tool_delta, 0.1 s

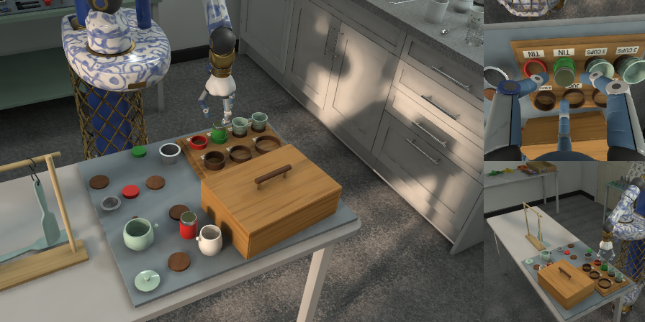R -20 848 1234, 0 100 0, 100 0 -8, 55, tips 0 -36 147, 31 18 147, -31 18 147. Base. Camera 979, 4 64 77, 100 -6 0

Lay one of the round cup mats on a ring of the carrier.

R500500500500500500561t500466502i532518502m469518502
